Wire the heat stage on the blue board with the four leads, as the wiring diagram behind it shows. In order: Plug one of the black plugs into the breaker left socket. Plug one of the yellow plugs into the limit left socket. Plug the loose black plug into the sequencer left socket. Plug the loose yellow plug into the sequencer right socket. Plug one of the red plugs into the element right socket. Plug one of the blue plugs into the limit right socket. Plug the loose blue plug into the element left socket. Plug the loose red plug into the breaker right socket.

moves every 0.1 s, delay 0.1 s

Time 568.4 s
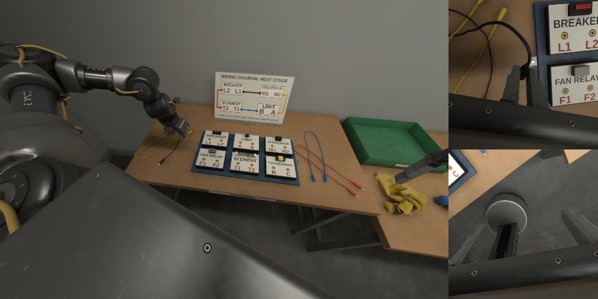C552 R611582282500600500589500453110e634500226 L451633373514594530590500456011e385547341 E528553

L551508519524520481500e490529492
L541514516521518482500
L530519512518515484500
L517522508513511487500
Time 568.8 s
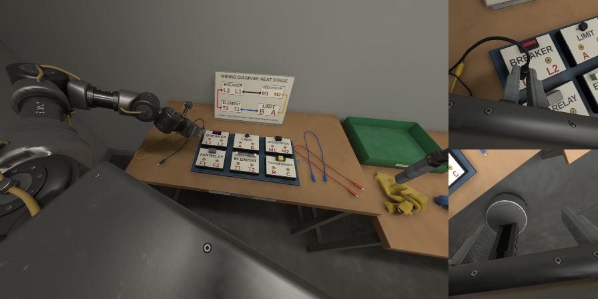C552 R611582282500600500589500453110e634500226 L473635380545574550574499433011e383558340 E528553

L506521504508507492500
L500515502504503496500
L498508500502501499500
hold
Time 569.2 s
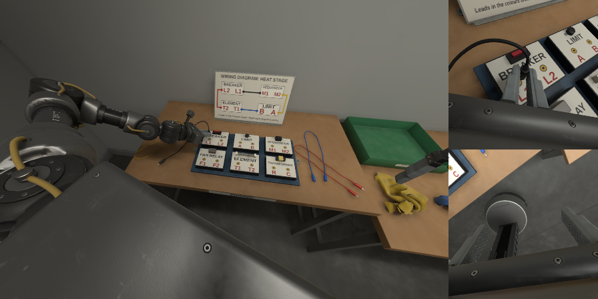C552 R611582282500600500589500453110e634499225 L479643383562558553565500424011e384566339 E528553

hold
hold
L499504501
L499508501
